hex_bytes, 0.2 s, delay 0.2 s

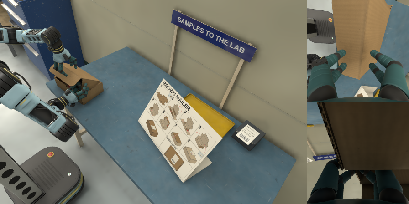R -347 840 878, 67 -11 74, -75 -8 66, 0, tips 18 -8 130, 19 5 130, -19 9 129, -19 -5 130. L -435 752 918, 11 99 10, 56 -14 82, 55, tips 18 36 131, 19 -36 131, -19 -36 131, -19 36 131. Base. Camera 956, 4 73 68, 100 -6 0

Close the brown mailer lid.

7FE8017F9800800800FFF80379482C7FA8AF85F8008C88717FA7288987FD7FF8B9800800800807800800800800800800800800800800800800800800800
